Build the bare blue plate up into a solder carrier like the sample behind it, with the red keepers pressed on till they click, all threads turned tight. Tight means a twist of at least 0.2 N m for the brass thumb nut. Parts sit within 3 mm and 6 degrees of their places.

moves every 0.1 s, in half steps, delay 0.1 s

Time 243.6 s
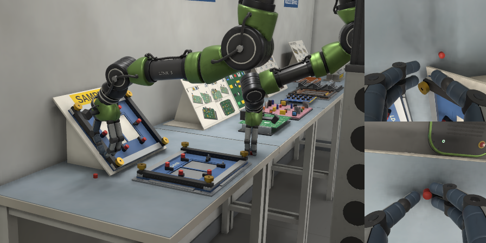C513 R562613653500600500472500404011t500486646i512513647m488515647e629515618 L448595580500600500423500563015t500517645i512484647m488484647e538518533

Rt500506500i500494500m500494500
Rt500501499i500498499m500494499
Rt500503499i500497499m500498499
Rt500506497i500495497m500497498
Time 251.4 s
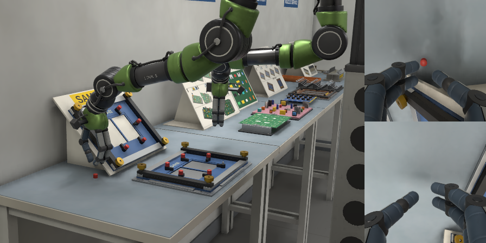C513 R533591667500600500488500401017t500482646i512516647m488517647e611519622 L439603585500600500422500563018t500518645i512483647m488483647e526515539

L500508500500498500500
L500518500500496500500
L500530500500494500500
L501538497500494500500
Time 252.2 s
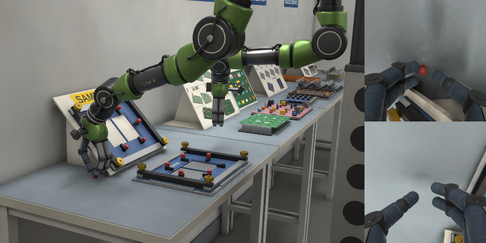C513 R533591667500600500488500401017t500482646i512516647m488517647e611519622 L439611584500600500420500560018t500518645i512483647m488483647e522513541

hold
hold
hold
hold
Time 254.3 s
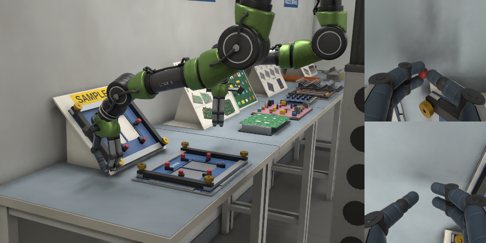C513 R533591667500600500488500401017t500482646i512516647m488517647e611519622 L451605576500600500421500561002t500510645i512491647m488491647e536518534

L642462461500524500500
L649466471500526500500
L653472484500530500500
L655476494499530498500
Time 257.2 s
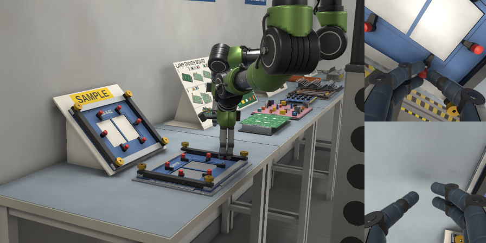C513 R533591667500600500488500401017t500482646i512516647m488517647e611519622 L533603606500600500494500600002t500510645i512491647m488491647e556518510

L497506503
L499508503
L500508500
L502510499
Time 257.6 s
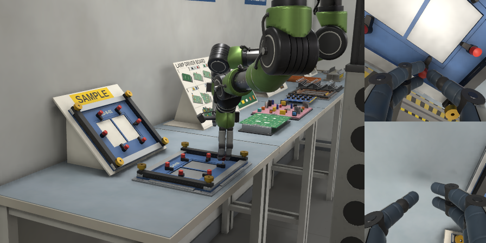C513 R533591667500600500488500401017t500482646i512516647m488517647e611519622 L533604607500600500494500600002t500510645i512491647m488491647e556518511

L502510499
L502510499
L502510499
L502510499
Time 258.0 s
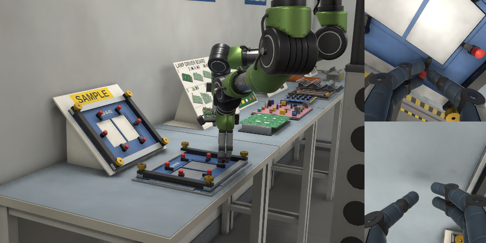C513 R533591667500600500488500401017t500482646i512516647m488517647e611519622 L533606607500600500494500600002t500510645i512491647m488491647e556518512

hold
hold
hold
L501500497t500498500i500503499
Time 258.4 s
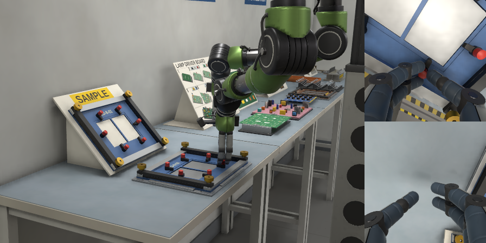C513 R533591667500600500488500401017t500482646i512516647m488517647e611519622 L533607607500600500494500600002t500510645i512491647m488491647e556518512

L501498497t500499500i500501500m500501500
Lt500501500i500499500m500499500
L502496499t500502499i500498500m500497500
L502492499t500503500i500496500m500496500
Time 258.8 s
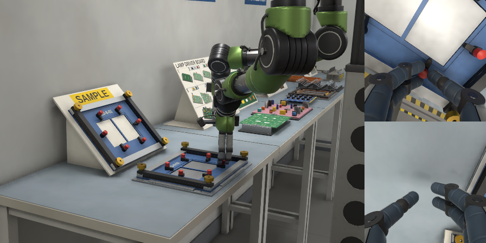C513 R533591667500600500488500401017t500482646i512516647m488517647e611519622 L533607607500600500494500600004t500511646i512491647m488491647e556518512

L502486499t500504500i500495500m500495500
L501480497t500505500i500493500m500494500
L501478493i500496500m500496500
L502482484
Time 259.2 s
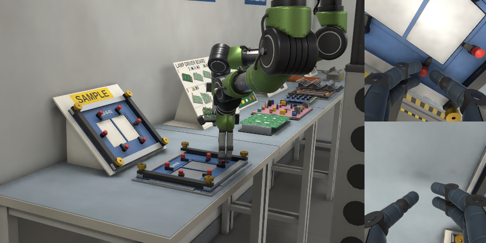C513 R533591667500600500488500401017t500482646i512516647m488517647e611519622 L533605607500600500494500600013t500516646i512486647m488486647e556518512

L503490477
L503498472i500500499
L502502475
L501506482
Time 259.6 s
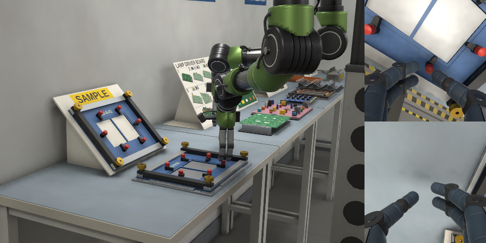C513 R533591667500600500488500401017t500482646i512516647m488517647e611519622 L533603604500600500494500600017t500518646i512484647m488483647e557517508

L501510488
L502514495
L502516499
L501520497
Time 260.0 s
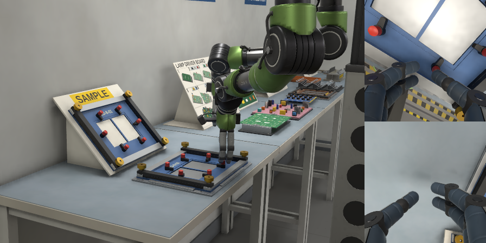C513 R533591667500600500488500401017t500482646i512516647m488517647e611519622 L533604602500600501494499600017t500517645i512484646m488483647e558517507

L502522495
L502520495
L501518493t500504502
L503506492t500505503
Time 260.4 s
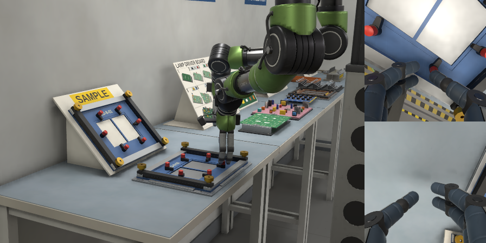C513 R533591667500600500488500401017t500482646i512516647m488517647e611519622 L533605603500600502494498600014t500514643i512484646m488483647e558517508

L502492490t500506503
L503484492t500506504
L502478495t500505503
L502480499t500501501
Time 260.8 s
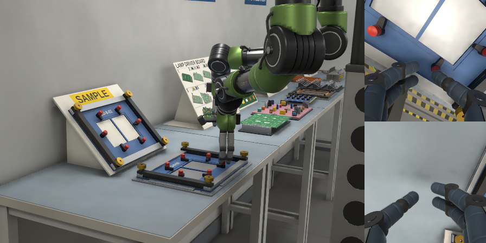C513 R533592667500600500488500401017t500482646i512516647m488517647e611519622 L533604602500600501494499600018t500519646i512484646m488483647e558517507

Lt500498499
hold
hold
Lt500499499
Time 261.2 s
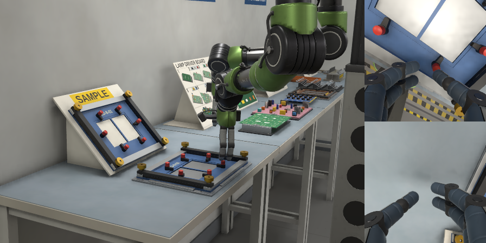C513 R533591667500600500488500401017t500482646i512516647m488517647e611519622 L533602601500600500494500600018t500518646i512484646m488483647e558517506

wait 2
R495496480500486500500t500496500i500504500m500504500 L493490494t500499500m500501500
R488494459500472500500t500493500i500507500m500507500 L484480483
R480492430500452500500 L465474465500498500500
R473496405501436502500 L449476449
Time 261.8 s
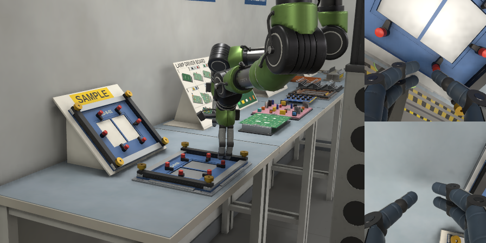C513 R532591665500600500494500400023t500479646i512519647m488519647e612519622 L532600601500600500494500600016t500517646i512484646m488484647e559517505

R468504383500420500500 L435480437500496500500
R461514368500412500500 L427482430500496500500
R460528362498406501500 L424484427498496501500
R460538362498404501500 L422486428498496501500
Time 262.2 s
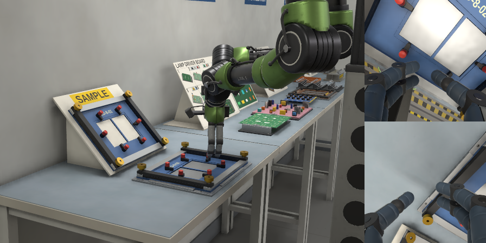C513 R527591648501600501534501406031t500475646i512523647m488523647e616518624 L522597592500600501492500600016t500517646i512484646m488484647e565515503

R463546374498408501500 L422488428498496501500
R468550389498416501500 L422490428499496503500
R474544413498430501500 L422490428501496502500
R482536436496446502500 L421490426501496502500
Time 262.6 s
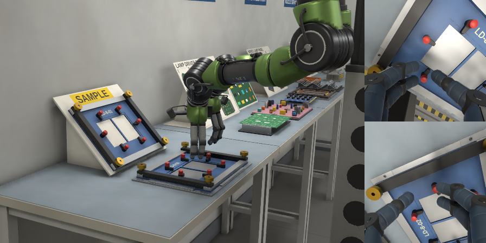C513 R521598627501600501576500435031t500475646i512523647m488524647e615518627 L509595580500600500490500599016t500517646i512484646m488484647e573515507

R489524461496466502500 L417492421498494501500
L413492418498494501500
L404490413498494501500
L400490409498494501500
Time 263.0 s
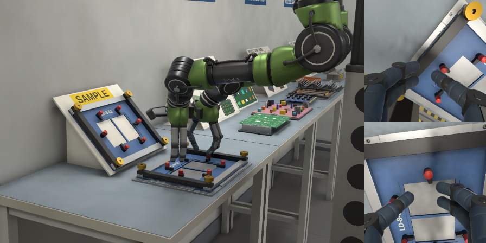C513 R518603619500600500589500455031t500475646i512523647m488524647e613518628 L496594568500600501487499599016t500517646i512484646m488484647e575516516

L403490410498494501500
L410492415498494501500
L427492430
L443494446498496501500
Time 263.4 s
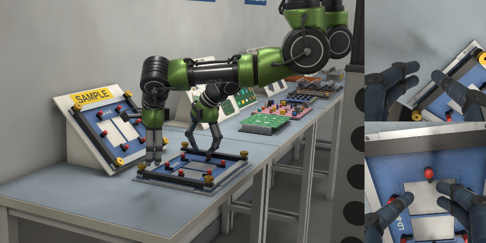C513 R518603619500600500589500455031t500475646i512523647m488524647e613518628 L480592553500600501484499599016t500517646i512484646m488484647e567518524

L467496466
hold
L495498494
hold
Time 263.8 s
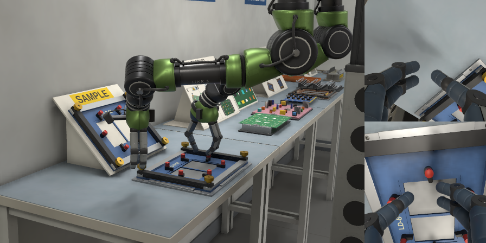C513 R518603619500600500589500455031t500475646i512523647m488524647e613518628 L473592546500600501482499598016t500517646i512484646m488484647e561519526

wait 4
L503498501
hold
hold
R502510499 L503498501
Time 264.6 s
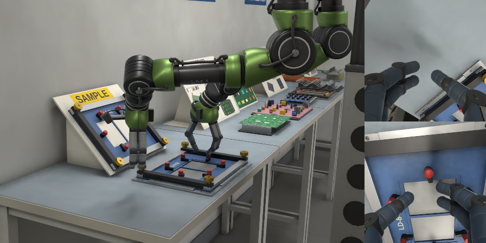C513 R518603619500600500589500455031t500475646i512523647m488524647e613518628 L472591546500600500482500598016t500517646i512484646m488484647e560519526

R502520499
R504528498
R504530500
R504524500
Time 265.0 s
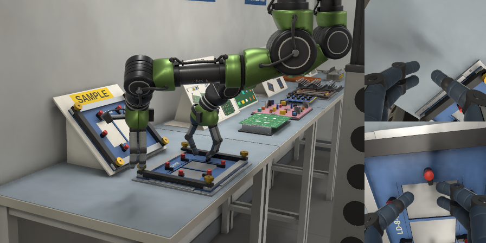C513 R518606619500600500589500455031t500475646i512523647m488524647e612519628 L472591546500600500482500598016t500517646i512484646m488484647e561519526

R503518501
R500510500
R498504501
R496500502
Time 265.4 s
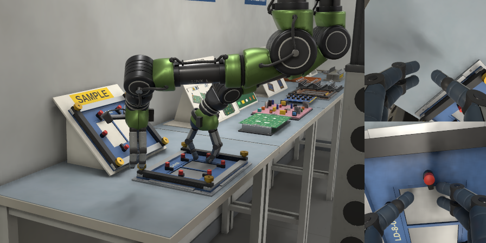C513 R518609619500600500589500455031t500475646i512523647m488524647e611519627 L472591547500600500482500598016t500517646i512484646m488484647e561519526

R496500502
hold
R498500501
hold
